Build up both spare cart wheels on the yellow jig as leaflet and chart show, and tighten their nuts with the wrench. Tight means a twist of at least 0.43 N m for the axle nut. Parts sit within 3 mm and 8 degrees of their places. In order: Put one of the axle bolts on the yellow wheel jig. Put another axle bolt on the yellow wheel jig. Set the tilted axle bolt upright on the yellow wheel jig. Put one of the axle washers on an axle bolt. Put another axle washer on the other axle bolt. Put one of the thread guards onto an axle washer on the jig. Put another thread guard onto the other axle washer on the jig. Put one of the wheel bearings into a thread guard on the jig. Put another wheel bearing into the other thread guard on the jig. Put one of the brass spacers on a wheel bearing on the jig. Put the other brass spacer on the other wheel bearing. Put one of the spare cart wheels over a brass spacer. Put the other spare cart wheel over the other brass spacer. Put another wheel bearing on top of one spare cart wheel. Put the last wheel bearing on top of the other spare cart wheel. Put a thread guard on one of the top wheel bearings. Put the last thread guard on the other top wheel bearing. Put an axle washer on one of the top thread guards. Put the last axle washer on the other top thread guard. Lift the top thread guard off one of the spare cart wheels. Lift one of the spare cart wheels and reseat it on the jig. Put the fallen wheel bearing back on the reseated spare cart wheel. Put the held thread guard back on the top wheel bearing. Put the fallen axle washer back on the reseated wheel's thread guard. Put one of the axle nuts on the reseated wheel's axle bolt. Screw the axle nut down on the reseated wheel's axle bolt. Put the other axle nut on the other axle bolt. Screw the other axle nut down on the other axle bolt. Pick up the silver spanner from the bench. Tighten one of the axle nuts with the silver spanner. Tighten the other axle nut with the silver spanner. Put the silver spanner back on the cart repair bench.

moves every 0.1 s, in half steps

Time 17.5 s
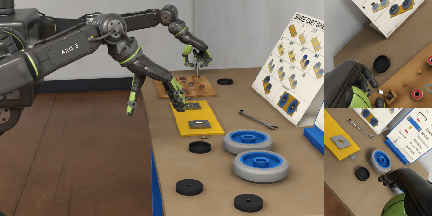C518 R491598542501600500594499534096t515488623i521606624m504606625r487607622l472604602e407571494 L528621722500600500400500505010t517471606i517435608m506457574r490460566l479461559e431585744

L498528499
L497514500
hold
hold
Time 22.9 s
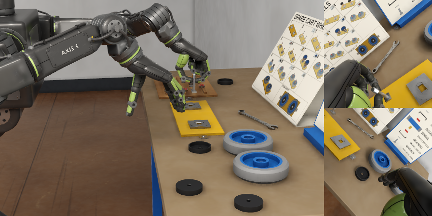C518 R491598542501600500594499534096t515488623i521606624m504606625r487607622l472604602e407571494 L519608615503600497400502495000t517464606i519447608m507455563r490457556l478458551e463576686

L494576468
L497564488498500499500
L498532499
hold
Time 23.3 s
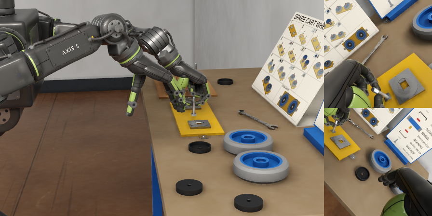C518 R491598542501600500594499534096t515488623i521606624m504606625r487607622l472604602e407571494 L518621610503600496400503495000t517464606i519447608m507455563r490457556l478458551e462583683

hold
hold
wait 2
Lt502493497
hold
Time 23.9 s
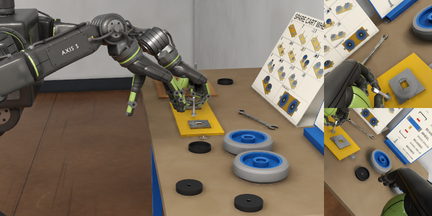C518 R491598542501600500594499534096t515488623i521606624m504606625r487607622l472604602e407571494 L518621610503600496400503495000t518464606i519447608m507455563r490457556l478458551e462583683

hold
L503496480501500498500e503484470
L510494457503498500500e501470446
L512496451e499476439
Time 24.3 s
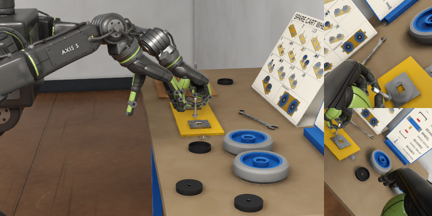C518 R491598542501600500594499534096t515488623i521606624m504606625r487607622l472604602e407571494 L520621606503600497400503494000t518464606i519447608m507455563r490457556l478458551e462579678

L511502458501498498500e495490446
L505508476
L499510494
L498512503
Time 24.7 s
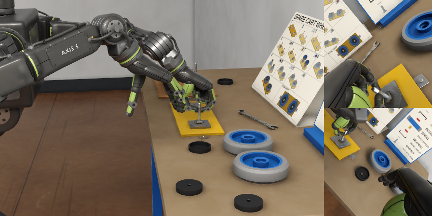C518 R491598542501600500594499534096t515488623i521606624m504606625r487607622l472604602e407571494 L521623600504600498400504493000t518464606i519447608m507455563r490457556l478458551e462579670

L499510504
hold
hold
hold
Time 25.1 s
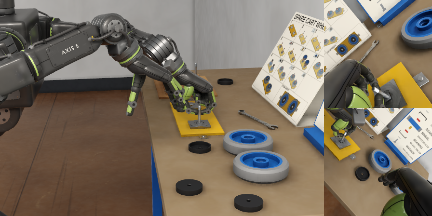C518 R491598542501600500594499534096t515488623i521606624m504606625r487607622l472604602e407571494 L521624600504600498400504493000t518464606i519447608m507455563r490457556l478458551e462580671

hold
Lt501495498i500504498
Lt500498499i500502499
Lt500501500i500499500
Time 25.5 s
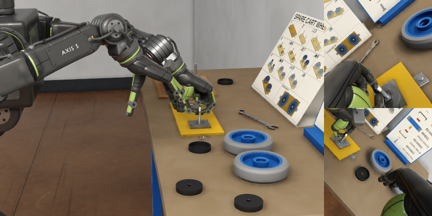C518 R491598542501600500594499534096t515488623i521606624m504606625r487607622l472604602e407571494 L521625600504600498400504493000t519462605i519448607m507455562r490457556l478458551e462580671

Lt499509501i499489501m500500502r500501502l500501501
Li499488500m500503504r500503503l501503503
Li499491500m500502507r500502506l501502505
Lm500501507r500501504
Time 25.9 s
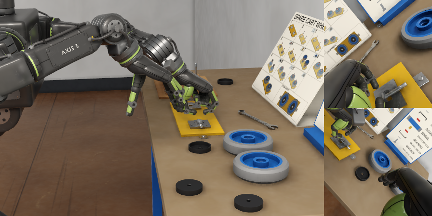C518 R491598542501600500594499534096t515488623i521606624m504606625r487607622l472604602e407571494 L521625600504600498400504493008t518470606i518437608m507457567r490460559l479461554e462580671

Lm500500506l500500502
L497494500m500499504r500500502l500500502
L497468500m500499503e501476496
L498440506r500500502l500500502e503450502
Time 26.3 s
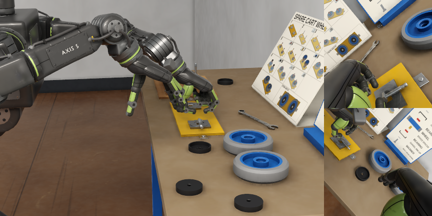C518 R491598542501600500594499534096t515488623i521606624m504606625r487607622l472604602e407571494 L521622600504600498400504493010t518471606i518436608m507457573r490459563l479461557e462578670

L500426527r500500502l500500502e502448524
L500428553r500500502e503460545
L501456578r500500502l501500502e503482570
L502484597e499494587
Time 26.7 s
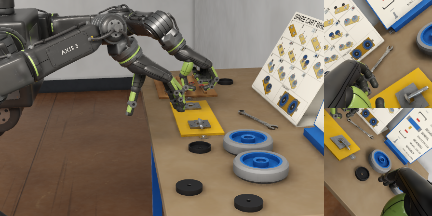C518 R491598542501600500594499534096t515488623i521606624m504606625r487607622l472604602e407571494 L522609610504600498400504493010t518471606i518435608m507456574r490459565l479461559e463569681

L503498605500500503500
L503498605
L502498604502500501500
L502498604
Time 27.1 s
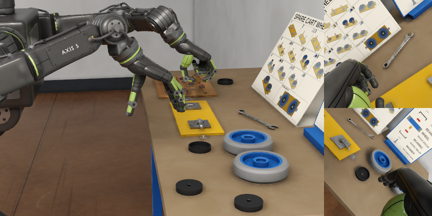C518 R491598542501600500594499534096t515488623i521606624m504606625r487607622l472604602e407571494 L523609633503600498400503493010t518471606i518435608m507456574r490459566l479461560e460571701

L503498602
L503498605500500503500
L502498604
L503498605
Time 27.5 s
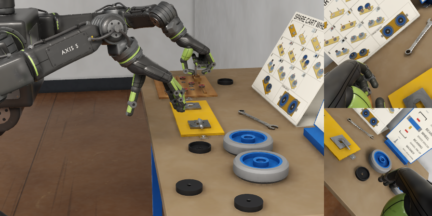C518 R491598542501600500594499534096t515488623i521606624m504606625r487607622l472604602e407571494 L524609656502600499400502493010t518471606i518435608m507456574r490459566l479461560e454573718

L503498602
L503498602502498501500
L502498604
L503498605e460498553
